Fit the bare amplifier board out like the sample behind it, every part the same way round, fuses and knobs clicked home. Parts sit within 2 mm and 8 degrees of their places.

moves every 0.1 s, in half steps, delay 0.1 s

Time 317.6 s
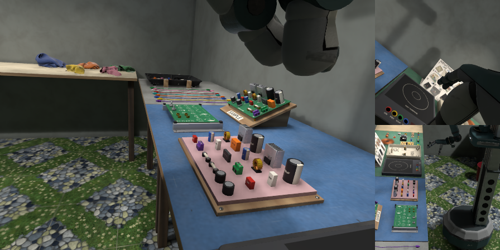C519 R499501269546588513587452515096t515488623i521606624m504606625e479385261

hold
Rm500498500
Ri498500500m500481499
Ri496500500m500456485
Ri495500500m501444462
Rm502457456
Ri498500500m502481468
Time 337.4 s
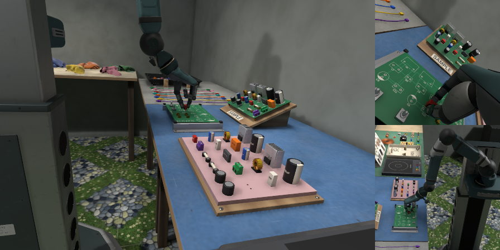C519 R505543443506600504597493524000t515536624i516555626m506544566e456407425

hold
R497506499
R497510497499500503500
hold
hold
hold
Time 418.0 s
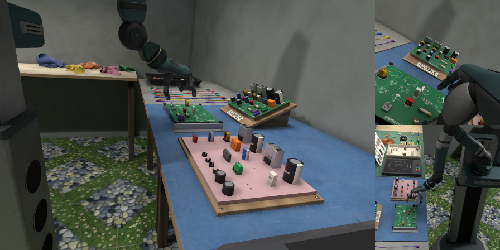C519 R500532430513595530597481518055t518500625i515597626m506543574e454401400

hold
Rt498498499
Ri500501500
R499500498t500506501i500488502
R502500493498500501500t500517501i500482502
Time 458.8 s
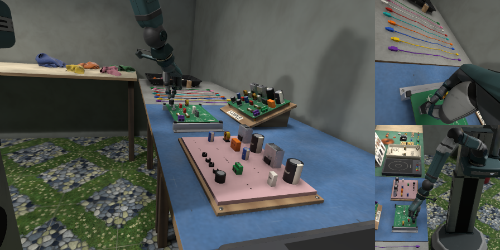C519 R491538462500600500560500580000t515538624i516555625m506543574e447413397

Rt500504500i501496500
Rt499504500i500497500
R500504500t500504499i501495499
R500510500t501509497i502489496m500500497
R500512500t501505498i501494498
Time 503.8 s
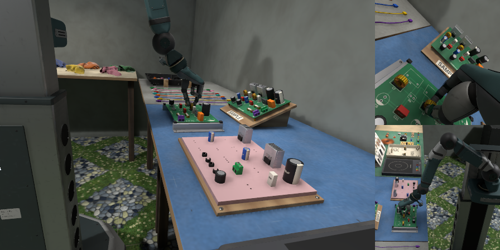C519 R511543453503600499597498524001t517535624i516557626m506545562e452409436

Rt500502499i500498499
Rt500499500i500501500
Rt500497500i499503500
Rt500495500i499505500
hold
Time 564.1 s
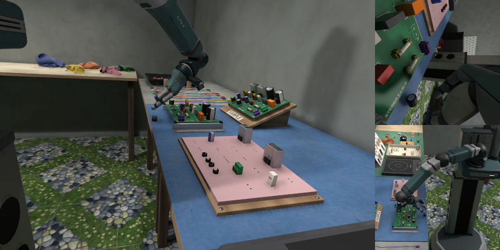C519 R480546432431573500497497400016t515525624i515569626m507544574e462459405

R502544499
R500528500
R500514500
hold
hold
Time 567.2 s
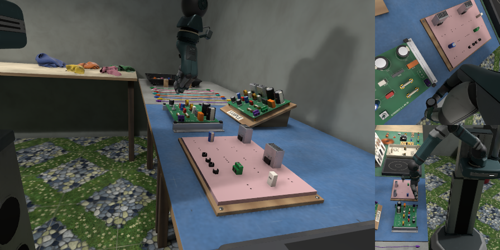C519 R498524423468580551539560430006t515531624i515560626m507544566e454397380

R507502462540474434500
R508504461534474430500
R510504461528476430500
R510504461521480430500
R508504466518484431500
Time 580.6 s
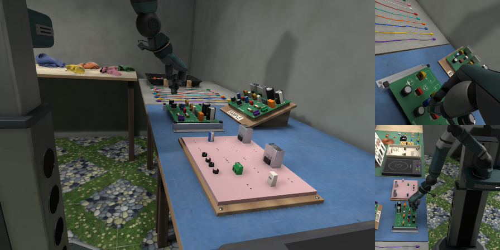C519 R494531449499600500585500553000t513540625i517551625m507544566e446396415

Rm500500504
Rt501502499i500501500m500500504
Ri500501500m500500503
Rt501504499m500500502
hold
Rm500500501
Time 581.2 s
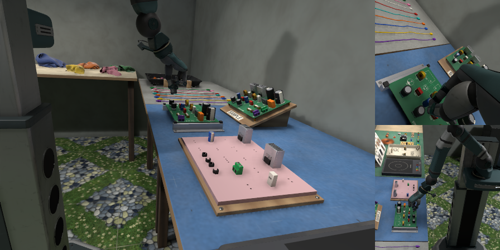C519 R494531449499600500585500553000t513538624i518549625m507544572e446396415

hold
hold
Rt501504499
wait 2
R502500499i500502501
R506500494t501502499i500504501
R513502487500504500500t501496499i499509501m500500501
R524502477502508499500t501491500i499514501m500500502
R536502467502512499500t501490500i498517502
R550500454502516499500i499510499
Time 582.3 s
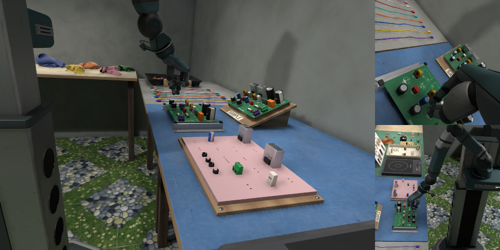C519 R497532447500600500587500550000t514536624i517555627m507544573e447397413

R562502444502518499500t500497500i499504499
R570502437502520499500i499499499
R574502432502522499500t500501500
R572502430502522499500
R566502437501518497500t501501500
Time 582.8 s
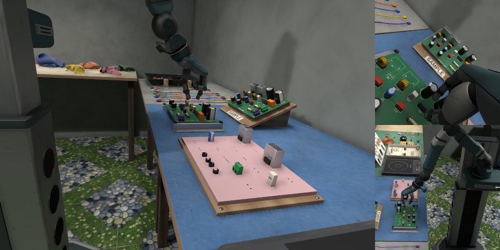C519 R515532431500600502595499532009t514529624i515564626m507544574e455400404

R556500446501514497500
R545500456500512500500
R530500469500508500500
R519502481t500501500
R510500491499502498500
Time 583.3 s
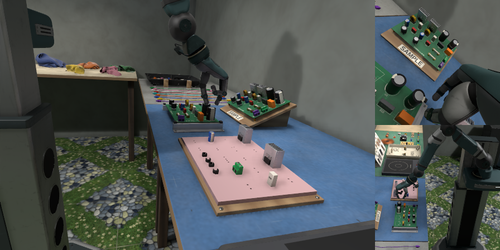C519 R526532421501600503598499522009t515530624i515564626m507544574e459402399

R503500495
hold
hold
hold
B494500500
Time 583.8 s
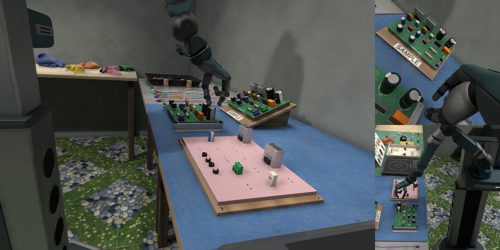C519 R528532420501600503598498521008t515531624i515564626m507544574e459403398

B484500500
B472500500
B461500500
B452500500
B444500501
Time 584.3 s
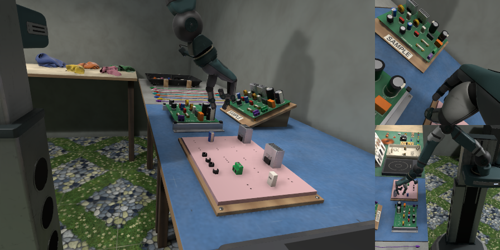C519 R531533407501600502598498521008t515531624i515564626m507544574e462403388

B438500501
B434500501
B432500500
B432500500
B434500500
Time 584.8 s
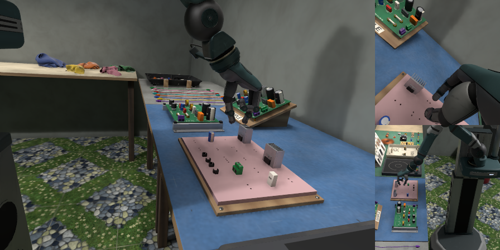C519 R539533375501600502598498522008t515531624i515564626m507544574e470403357

B438500501
B445500501
B453500500
B463500500
B474500500
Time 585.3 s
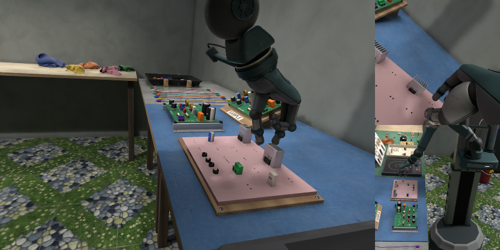C519 R546532344501600503598498522008t515531624i515564626m507544574e478403323

B485500500
hold
hold
hold
hold
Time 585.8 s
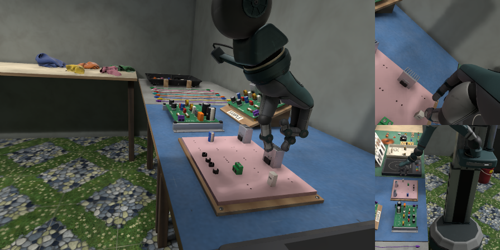C519 R547533341501600502598498522008t515531624i515564626m507544574e479403320

hold
R499506498
R501516496
R502530493500502500500
R501542491
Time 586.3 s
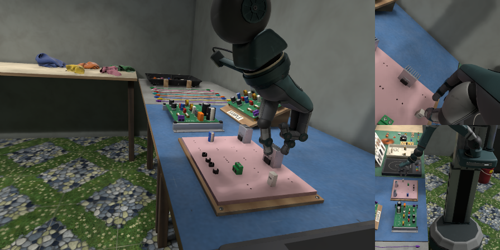C519 R547536340501600502598498521008t515531624i515564626m507544574e481405320

R502550493
R501548496
R499536498
R500522500
R500510500
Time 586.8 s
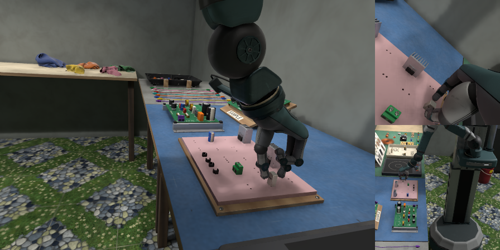C519 R548546339501600502598498521008t515531624i515564626m507544574e486413320

hold
hold
Rt500504500i501494500
R500500500
Ri501494500
Rt500503500i501494499
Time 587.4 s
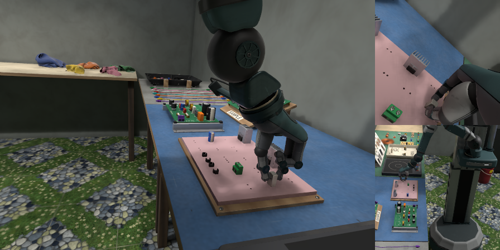C519 R548547339502600502598498521002t515534624i516559626m507544574e486414320

Rt500503500i500494499
Rt500499500i500498499
Rt500504499i500495499m500500499
Rt501506498i501493498m500500497
hold
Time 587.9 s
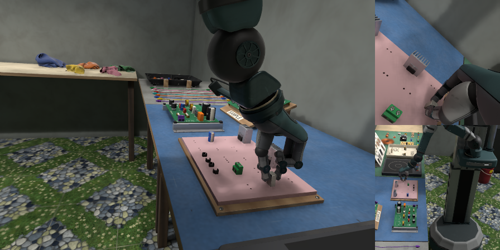C519 R548547339502600502598498521000t515534624i516556626m507544573e486414320

Rt500507498i501492498m500500497
Rm500500497
R500494500m500500497
R500484500t501507498m500500497
R500470500
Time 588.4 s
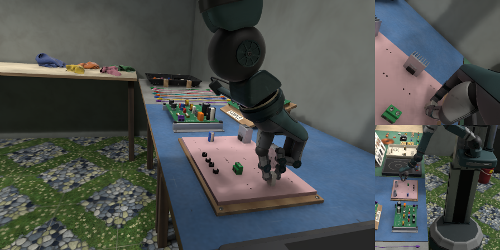C519 R548545339502600502598498521000t515535624i516555626m507544568e485413320

R500458500m500500497
R500446500
R497438499
R489444499
R483458499
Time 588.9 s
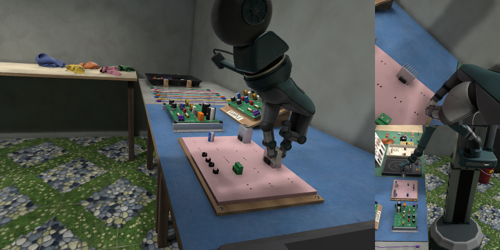C519 R547533339502600502598498521000t515535624i516555626m507544566e480404319

R481480500
R484494501
R492500501
hold
hold
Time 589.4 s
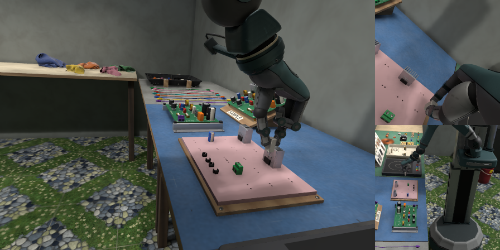C519 R544529339502600503598498521000t515535624i516555626m507544565e476399318

hold
B502500500
B508500500
B516500500
B525500500
R499500503 B533500500
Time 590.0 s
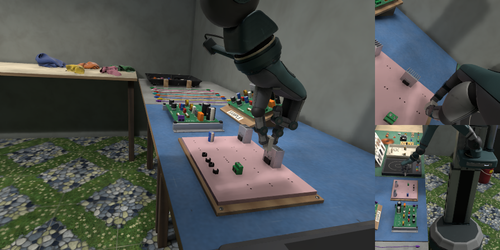C519 R543529342501600503598498521000t515535624i516555626m507544565e475399321

B541500500
B548500500
B554500500
B559500500
B564500500
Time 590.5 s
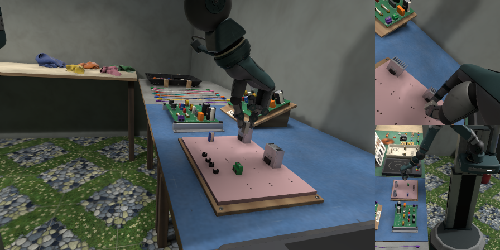C519 R537529367501600503598498521000t515535624i516555626m507544565e468399349

B568500500
B571500500
B573500500
B573500500
B572500500
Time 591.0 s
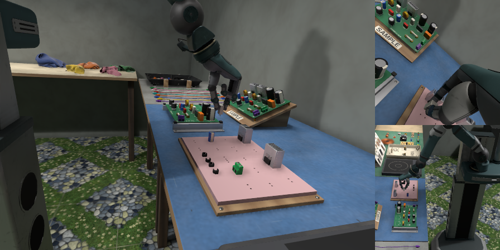C519 R528529402501600503598498521000t515535624i516555626m507544565e459399386

B570500500
B568500500
B564500500
B560500500
B555500500
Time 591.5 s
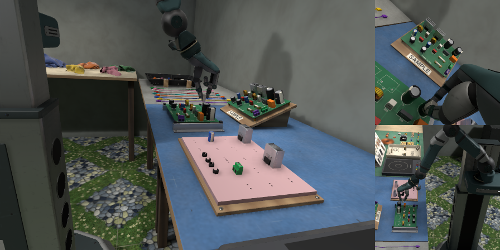C519 R520529434501600502598498521000t515535624i516555626m507544565e452399413

B548500500
B541500500
B534500500
B525500500
B517500500
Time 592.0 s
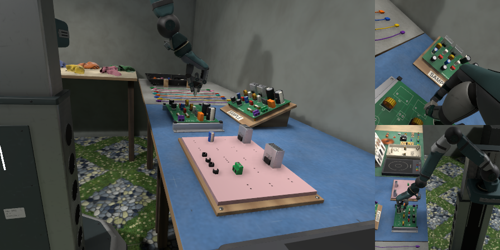C519 R514529458501600502598498521000t515535624i516555626m507544565e446399437

B508500500
hold
hold
hold
hold
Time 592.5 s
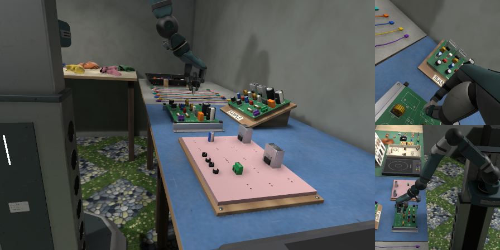C519 R513529462501600503598498521000t515535624i516555626m507544565e445399441

R492500501501500497500
R484502497501500496500
R484518497501500496500
R487538498501500497500
R494550500
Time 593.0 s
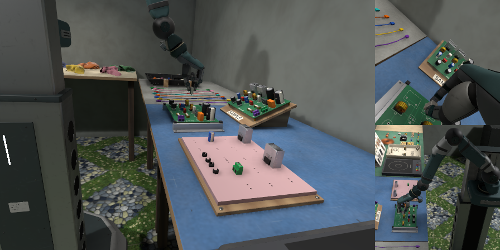C519 R510531462504600503598496521000t515535624i516555626m507544565e445399442

R498548501
R498536501
R498524501
R500512500
R500506500
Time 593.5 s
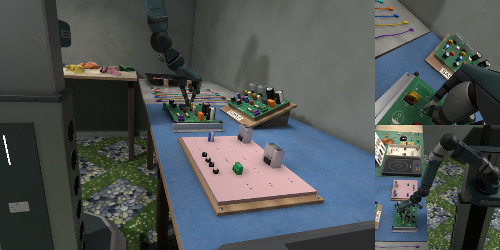C519 R509541462504600504598495521000t515535624i516555626m507544565e451407443

hold
hold
hold
R499502498
hold
R499504498
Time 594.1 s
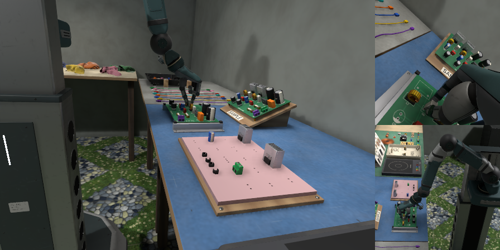C519 R509542462504600503598495521000t515535624i516555626m507544565e452408443

hold
R500504500
R500504500
hold
hold
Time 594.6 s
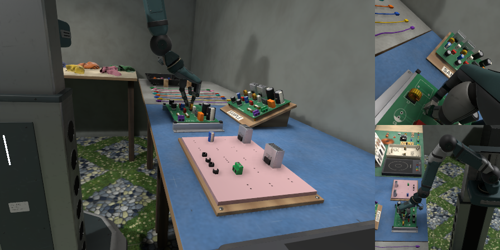C519 R509543461504600503598495521000t515535624i516555626m507544565e452409443

hold
R500502500
R500504500
R500504500
R500504500t500505499i501494498m500501499
Rt500502500i500498500m500500499
Rt500499500i500501500m500499500
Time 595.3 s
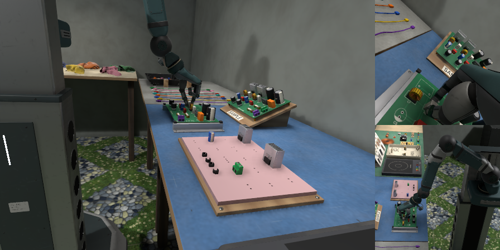C519 R509544461504600503598495521000t515535624i516555626m507544565e452409443

Rt500497500i499503500m500499501
Rt500495500i499505499
Rt501495500i499512499m500500504
Ri499509498m500500506
Rt500501500i499504499m500500503
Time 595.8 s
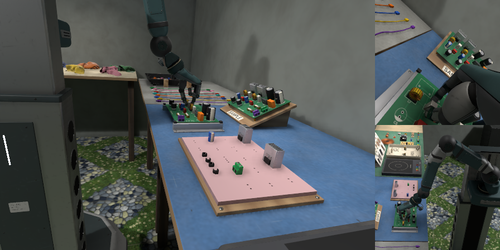C519 R509544462504600503598495521006t515530625i516559626m507543566e453410443

Ri500499500m500500502
R498494501m500500502
R498484501
R500470500t500501500m499500502
R504458501t500495500i500505500m499500502
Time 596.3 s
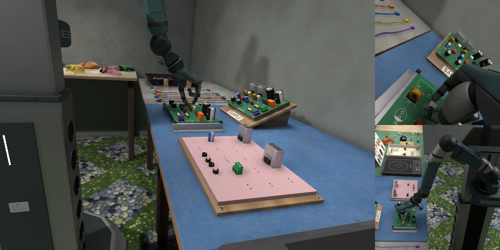C519 R509543462504600503598495521007t515531625i515563625m507543572e452408443

R521454506
R542458512501500502500m500501502
R561474518499500503500
R568490520499498503500
R563498519499498503500
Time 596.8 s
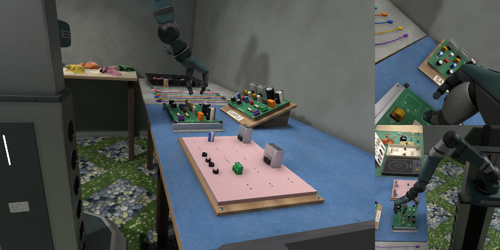C519 R519533464503600503598496521015t515526625i515568626m506544574e449405443

R549498516
R533498510501500502500
R521500506
hold
hold
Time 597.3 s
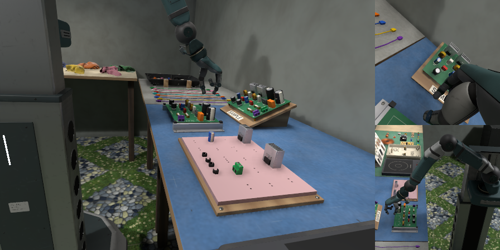C519 R529533467501600503598499521015t515526625i515568626m506544574e452409444

hold
hold
B494500500
B484500500
B471500500
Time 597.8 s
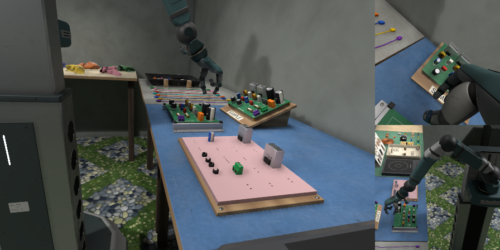C519 R529533466501600502598498521015t515526625i515568626m506544574e452408441

B460500499
B451500499
B444500499
B438500499
B434500499
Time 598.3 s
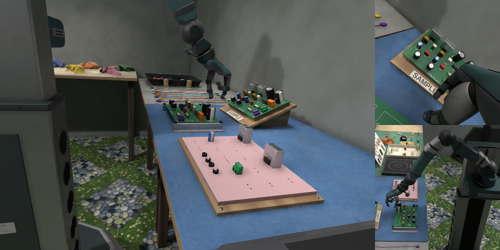C519 R534533446501600503598498521015t515526625i515568626m506544574e457408422

B432500499
B434500499
B436500499
B441500500
B448500500
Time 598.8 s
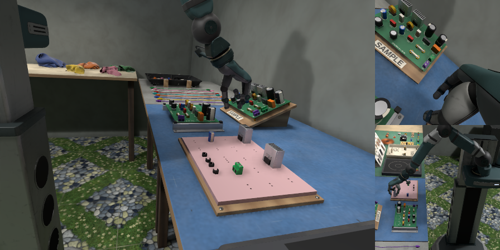C519 R543533411501600503598498521015t515526625i515568626m506544574e466408388

R501500502 B457500500
B468500499
B479500499
B490500500
hold
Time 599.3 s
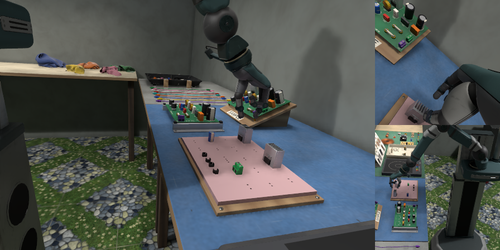C519 R548533390501600503598498521015t515526625i515568626m506544574e471409367

hold
hold
hold
R499508503
R498518507
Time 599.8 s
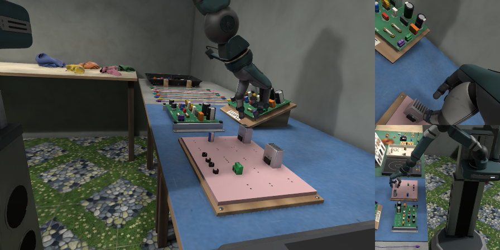C519 R548533390501600503598498521015t515526625i515568626m506544574e471409367

R496534508
R497544505
R499538503
R498526501
R498512501
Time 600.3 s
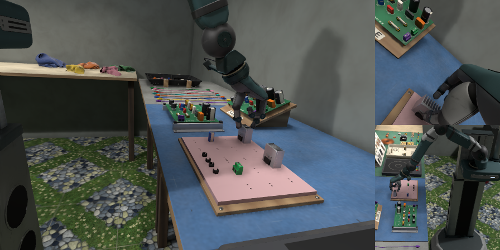C519 R548541392501600503598498521015t515526625i515568626m506544574e474414369

hold
R500500500
hold
Rt500506500i500495500
hold
Rt500506500i500494500
Rt500505500i500494500
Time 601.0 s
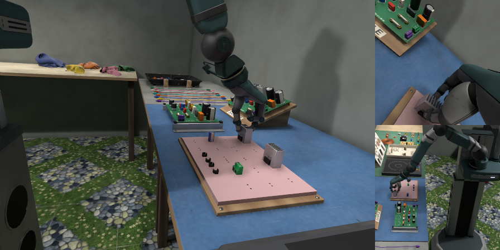C519 R547542392501600503598498521009t515530625i515565626m506544574e475416369

Rt500503499i500496499
Rt501507497i501492497m500500498
Rt501512496i502489496m500500497
Ri502489496
R500498500t501512497m500500497
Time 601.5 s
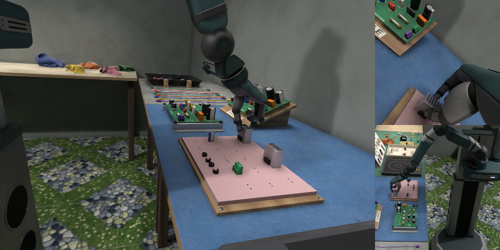C519 R547543392501600503598498521007t515531624i515562625m506544572e475416369

R500490500m500500497
R500480500m500500497
R500462500m500500497
R498446501
R491432497m500500497
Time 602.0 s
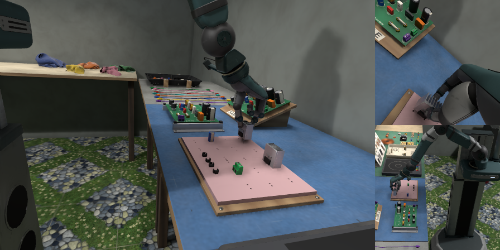C519 R548538392501600503598498521007t515531624i516562625m506544569e473412368

R480430492
R463450485m500500497
R454478481
R462496485m500500497
R476500491
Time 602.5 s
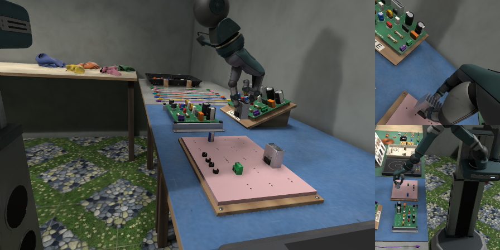C519 R541525389502600503598498521007t515531624i516562625m506544565e465400366

R488500495
R495500497
hold
hold
B501500500
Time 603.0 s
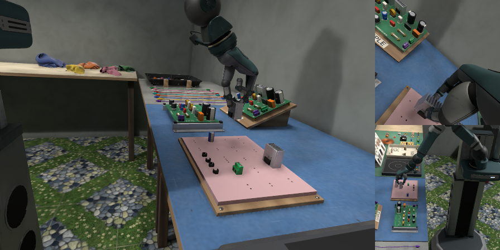C519 R537525388501600503598498521007t515531624i516562625m506544563e463398365

B506500500
B517500500
B530500500
B542500500
B552500501
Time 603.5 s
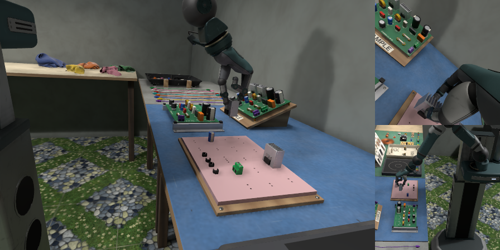C519 R535525396501600503598498521007t515531624i516562625m506544563e462398372

R500500500 B559500501
B564500501
B566500501
B566500501
B562500500
